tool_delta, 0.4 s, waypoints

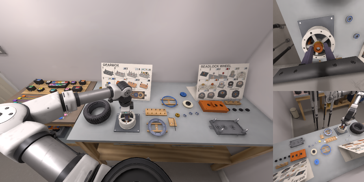R -63 536 363, 0 100 0, -8 0 100, 35. Base. Head 0 42. Camera 627, 0 67 74, 100 0 0

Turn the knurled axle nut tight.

R500500499500500500493 B500500500
